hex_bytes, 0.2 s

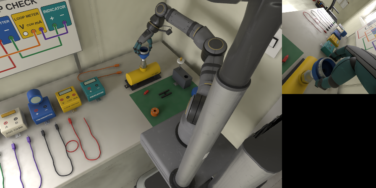R 17 673 847, -1 100 1, -88 0 -47, 53, tips 13 6 105, 17 71 105, 4 71 105. Base. Camera 882, 0 77 64, 100 0 0

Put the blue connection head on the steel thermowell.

803806851800800800871800800800800800800800800800800800800
